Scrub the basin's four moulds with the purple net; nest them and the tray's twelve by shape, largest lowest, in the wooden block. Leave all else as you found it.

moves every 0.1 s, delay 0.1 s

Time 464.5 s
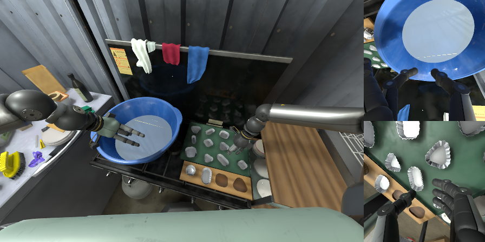C551 R576669332479597488583524550034t500473645i523525647m500525646r477525647e626555292 L434618332527587542416500555026t500523645i523398629m500479646r477397629e357547256 E498550

hold
R499502498t500504500i500497500m500497500r500496500
R497509497t500505500i500495500m500495500r500495500
R495514497500501500500t500505500i500495500r500495500
R495516497t500504500i500495500m500495500r500496500
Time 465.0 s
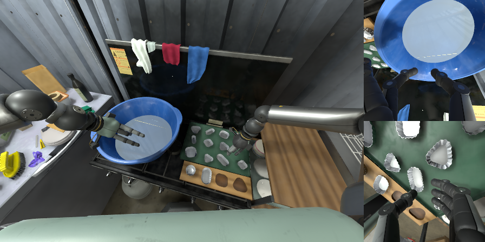C551 R575672331479597488583524550027t500477645i523522647m500522646r477521647e625556292 L434618332527587542416500555026t500523645i523398629m500479646r477397629e357547256 E498550

R495516497500501500500t500504499i500498500m500499500r500498499
R495516496t500501500m500499500r500498500
R495515497t500502500i500499500m500499500r500498500
R496515497501501500500t500506498i500497499m500497499r500497499
R497513497t500501500i500499500m500499500r500499500
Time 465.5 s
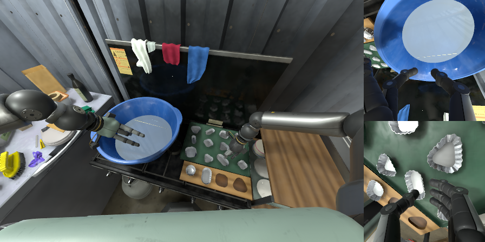C551 R572682330479597488584524548019t500481644i523518646m500518646r477517646e622562295 L434618332527587542416500555026t500523645i523398629m500479646r477397629e357547256 E498550

R497512497r500501500
R497510498500500500500t500501501i500498500m500498500r500498500
R498509498499500501500t500501500i500499500m500499500r500499500e494504505
R499506499499500502500t500506498i500497499m500497499r500497499e496502503
R500504499499500503500t500501500i500499500m500498500r500499500e498502501
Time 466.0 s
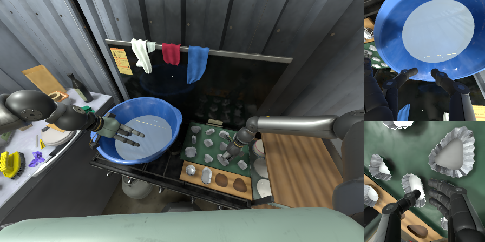C551 R570688329478597487584525548016t500483644i523516646m500517646r477516646e620565296 L434618332527587542416500555026t500523645i523398629m500479646r477397629e357547256 E498550

R500502498498500503500t500503499i500499500m500499500
R500501498498500503500t500506498i500497499m500498499r500497499
R500502498498500504500t500509497i500496499m500496499r500495499
R500503499498500504500r500496499
R500502499498500503500t500504499
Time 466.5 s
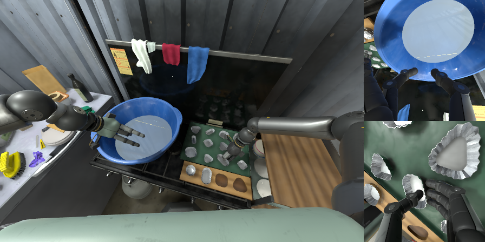C551 R570689329471594484582533547002t500491642i523511644m500511644r477511645e620567296 L434619332527587542416500555026t500523645i523398629m500479646r477397629e357547256 E498550

Rt500505498i500497500m500498500r500497500
R499496498m500498500
R499487498t500505499m500498500
R499477498i500497499m500497499r500497499
R498470497m500496499
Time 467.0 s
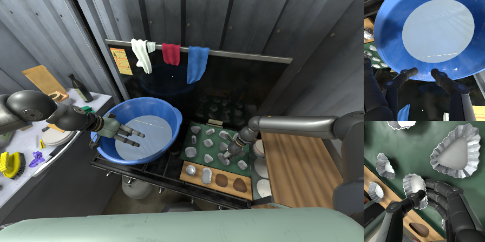C551 R570684329470594483582534547000t500494642i523509645m500510645r477509645e622564295 L434619332527587542416500555026t500523645i523398629m500479646r477397629e357547256 E498550

R491472490500506501500t500505498i500496499r500496499
R481479480500517502500m500496499
R471488469499525502500t500506498m500496499r500496499
R465495463499530503500i500496499
R462498462500532503500m500496499
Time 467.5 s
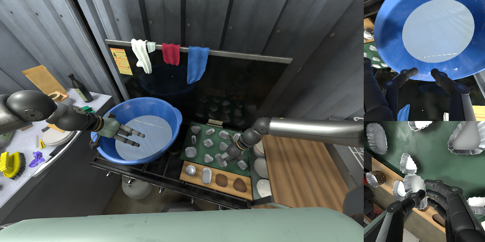C551 R560675319465593492590536523000t500494642i523509645m500510645r477509645e629562287 L434619332527587542416500555026t500523645i523398629m500479646r477397629e357547256 E498550

R463498463500531503500m500495498r500495498
R468498467500527503500t500507497i500495498
R476499475500520503500e500508496
R485499484500513502500e499504500
R494499493e499503500
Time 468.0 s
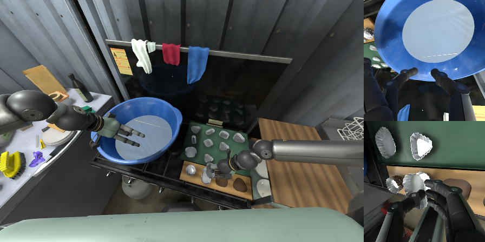C551 R544675304461591510589540479000t500494642i523509645m500509645r477508645e634567278 L434619333527587542416500555026t500523645i523398629m500479646r477397629e357547256 E498550

hold
hold
hold
hold
R498507498
